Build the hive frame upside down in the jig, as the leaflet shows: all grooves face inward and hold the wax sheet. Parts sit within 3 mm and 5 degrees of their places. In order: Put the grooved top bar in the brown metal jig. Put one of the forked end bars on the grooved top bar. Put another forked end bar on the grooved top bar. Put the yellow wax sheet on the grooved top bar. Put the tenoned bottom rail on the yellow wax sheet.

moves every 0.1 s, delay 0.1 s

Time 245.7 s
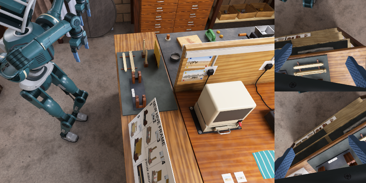C553 R421683458500600501526499597110e371639403 L410679545501600499526501597110e369645605

hold
R497500497
R493500492
R487500484
R480500477
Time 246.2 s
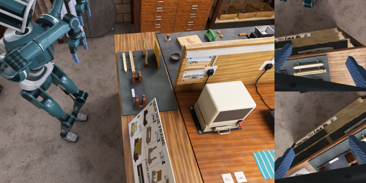C553 R418683456500600501526499597110e370639401 L410680545501600499526501597110e369645605

R480500477
R485500483
R491500491
R497500497
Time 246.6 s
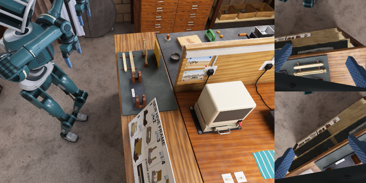C553 R411683447500600501526499597110e363640391 L410679545501600499526501597110e369645605

hold
hold
R500500500
B503499499
B512497497
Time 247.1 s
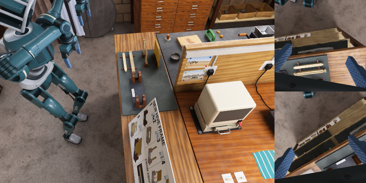C553 R411683447500600501526499597110e363640390 L411679545501600499526501597110e369645604

B525493494
B537489492
B546487490
B553485488
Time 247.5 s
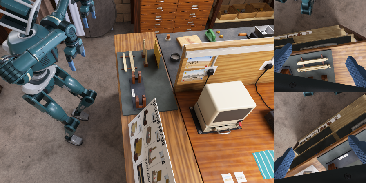C553 R423683437500600501528499596110e374640381 L425679534501600499528501596110e385645595

B558483486
B560482486
B559483486
B556484487
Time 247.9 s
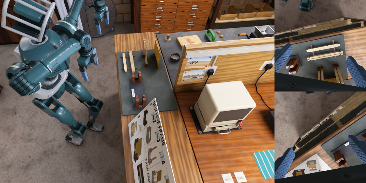C553 R444683418500600501532499595110e392640365 L451680515500600499532501595110e413645578

B550485488
B542488490
B533491492
B522494495
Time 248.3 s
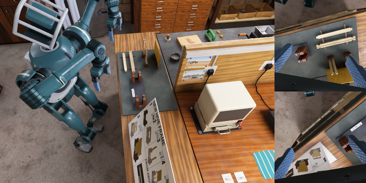C553 R459683404500600501535499594110e405640352 L469680501500600499535500593110e433645565

B510497497
hold
hold
hold
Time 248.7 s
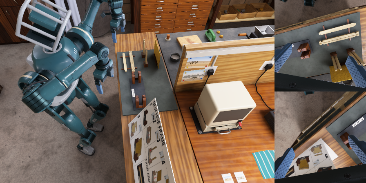C553 R460683402500600501536499593110e407640351 L470679499500600499536501593110e435645563

hold
hold
hold
hold
L501503501500497500460
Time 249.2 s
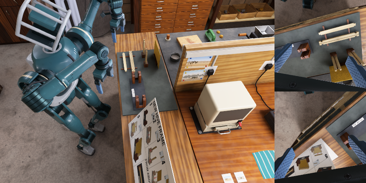C553 R460683402500600501536499593110e407640351 L470679499500600499536501593110e435645563

L502507502500494500460
L503513504500490500460
L505517506500485500460
L506520508500482500460
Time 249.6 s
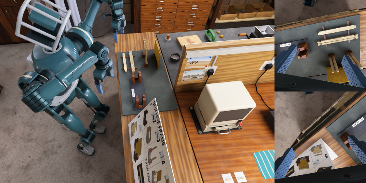C553 R460683402500600501536499593110e407640351 L471683500500600499527501596088e436646564

L506521508500481500466
L506522508500481500500
L506522508500481500500
L506522508500481500500
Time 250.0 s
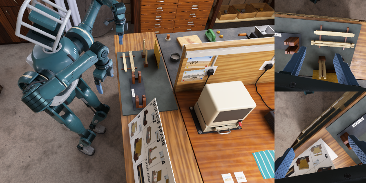C553 R460683402500600501536499593110e407640351 L474693504500600499495501600047e436652568

L506521508500481500500
L506521507500482499500
L506522508500481499500
L506521508500481500500
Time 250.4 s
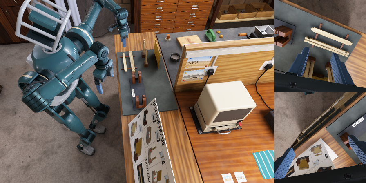C553 R460683402500600501536499593110e407640351 L477703507501600499467501594045e436658571

L506521507500481500500
L506522508500481500500
L506522508500481500500
L506521508500482500500
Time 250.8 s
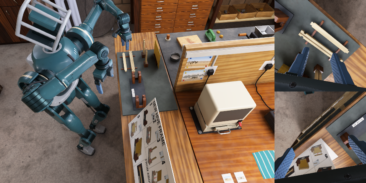C553 R460683402500600501536499593110e407640351 L480713511500600499440501580045e437664573

L505521508500481500500
L505522507500481500500
L506522507501482500500
L507521508501481500500
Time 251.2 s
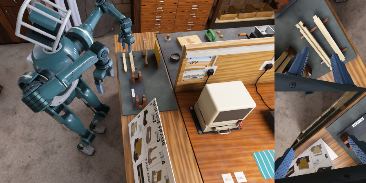C553 R460683402500600501536499593110e407640351 L482721514500600499422501562045e437669574

L506521508500481500500
L506521507500481499500
L506521508500481499500
L506522508500481500500
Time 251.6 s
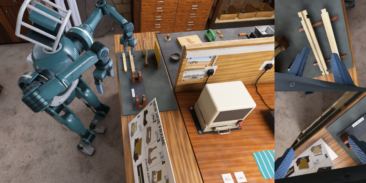C553 R460683402500600501536499593110e407640351 L486732518501600499406501534045e437672575

L506521508500481500500
L506522508500481500500
L506522508500482500500
L505521507500484500500
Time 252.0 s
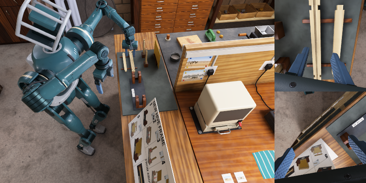C553 R460683402500600501536499593110e407640351 L488741521501600499400501508045e437673575

L504521505500486500495
L503520503500491500500
L501517501
L500510500
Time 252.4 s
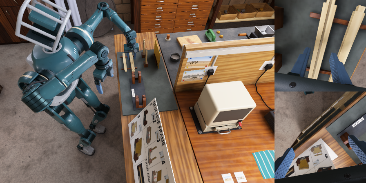C553 R461683402500600501536499593110e407640351 L490751523500600499401500487040e439678575

hold
hold
hold
L500504500
L500509501
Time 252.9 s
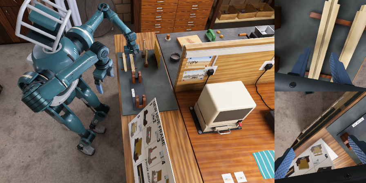C553 R460683402500600501536499593110e407640351 L490753523501600499401500488040e439679575

L501511501
L501509501
L500505501
hold
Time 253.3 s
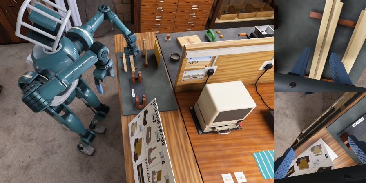C553 R461683402500600501536499593110e407640351 L490757524500600499401500488040e439681576

hold
L500500500501500499460
hold
L500500500500500500500
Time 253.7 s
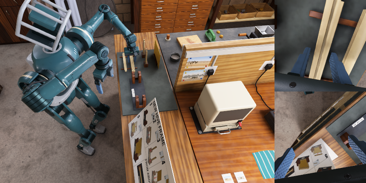C553 R460683402500600501536499593110e407640351 L490757524501600500401501488035e439681576

hold
hold
hold
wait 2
L500494500
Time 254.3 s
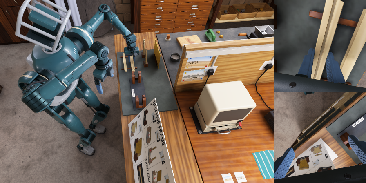C553 R460683402500600501536499593110e407640351 L490757524501600500401501488024e439681576

L500485499
L501472496
L502463491
L502467487
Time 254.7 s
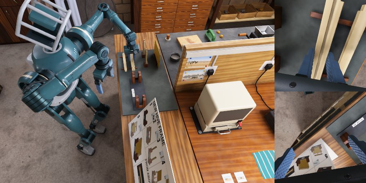C553 R460683402500600501536499593110e407640351 L490748522501600500401501488024e439679575

L502477485e512557497
L502482484e517567490
L504482481e524559480
L505483472
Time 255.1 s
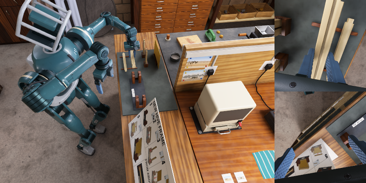C553 R461683402500600501536499593110e407640351 L491737516501600499401501488024e446703571

L506485462e538524468
L507488455e539502469
L508490451500500499500e537494469
L508493450e535494464
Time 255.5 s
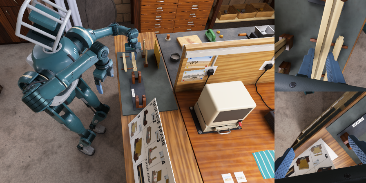C553 R461683402500600501536499593110e407640351 L494731499500600500401501488024e463708556

L508496449e532494462
L508500449e528490464
L508503449499500500500e525485464
L508505449e522481465
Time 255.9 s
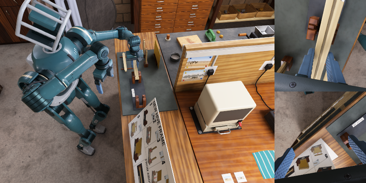C553 R461683402500600501536499593110e407640351 L497730476501600500401501488024e476703539

L509507450e519479465
L508507452e516480464
L508507455e512488465
L506505465e508495470
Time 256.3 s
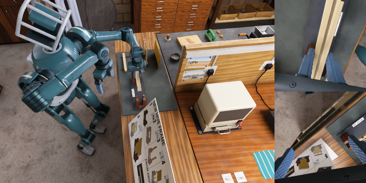C553 R461683402500600501536499593110e407640351 L501733454501600501401501488024e483695523

L504504477
L502502488
hold
hold
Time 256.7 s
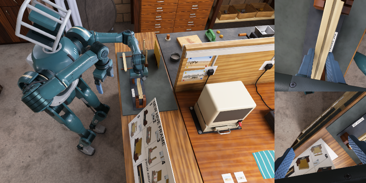C553 R460683402500600501536499593110e407640351 L502734445501600500401501488024e484695517

L500500500
hold
hold
L500502501
L499505501
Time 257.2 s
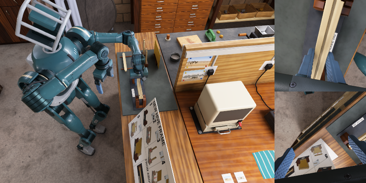C553 R460683402500600501536499593110e407640351 L502734445501600500401501488024e484695517

L499509501
L500513501
L500521500
L500527500
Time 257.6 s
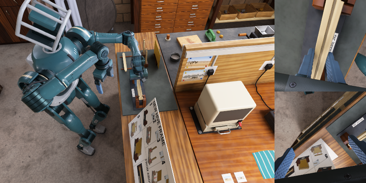C553 R460683402500600501536499593110e407640351 L502738446501600500401501488024e484697518

L500528500
L500526500
L500522500
L500517500
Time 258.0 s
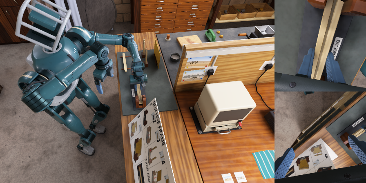C553 R460683402500600501536499593110e407640351 L502751446501600500401501488024e483703518

L500514500
L500510500
L500505500
hold
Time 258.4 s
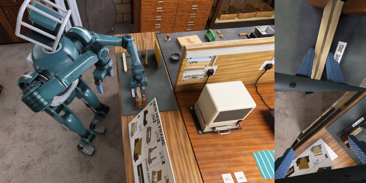C553 R460683402500600501536499593110e407640351 L502756446501600500401501488024e483705519

hold
L500502500500500500512
hold
hold
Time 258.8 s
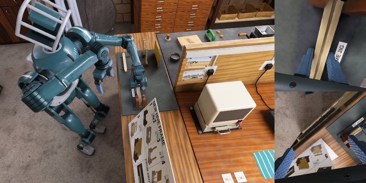C553 R460683402500600501536499593110e407640351 L502757446501600500401501487036e483705519

hold
L499500500500500500504
L499496500
L500489500
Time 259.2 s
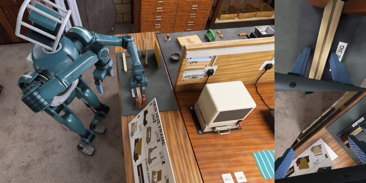C553 R460683402500600501536499593110e407640351 L502756446501600500401501488040e483705519

L501476502
L502464506
L504460516
L506463528
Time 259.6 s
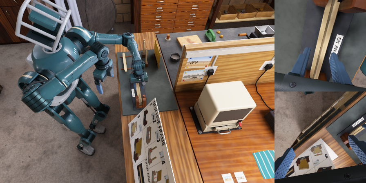C553 R460683402500600501536499593110e407640351 L503742449501600499401501488040e483699521

L508470538
L510477544
L510481546
L510482546
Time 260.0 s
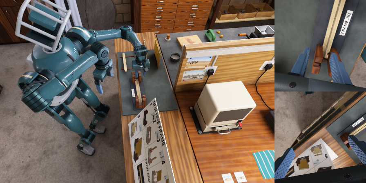C553 R460683402500600501536499593110e407640351 L507731468501600499401501488040e479694536

L510482546
L510482547
L510482547500499501500
L511482547
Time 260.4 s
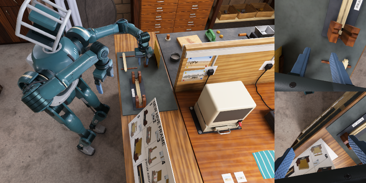C553 R460683402500600501536499593110e407640351 L512723489501600499401500487040e472691549

L511482546
L510482546
L509485541
L507488534501500500484
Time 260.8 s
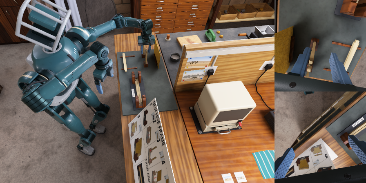C553 R460683402500600501536499593110e407640351 L516715508500600499401500487040e465688557

L505499522
L503513511
L501524504
L500529501
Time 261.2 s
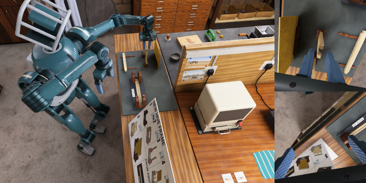C553 R460683402500600501536499593110e407640351 L517720515500600499401500487024e462689560

L500526500
L500519499
L500510500
L500504500
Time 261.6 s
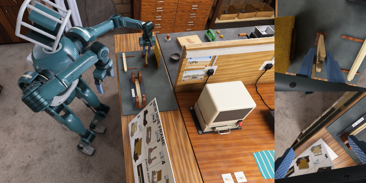C553 R461683402500600501536499593110e407640351 L518728515500600500401500487024e461691561

hold
L500500500
L500500500500500500476
hold
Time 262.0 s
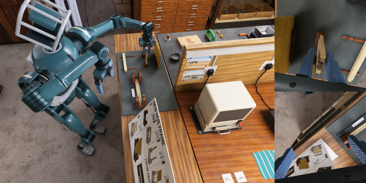C553 R460683402500600501536499593110e407640351 L517728515500600500401500487018e461691561

hold
hold
L500499500
L500494500
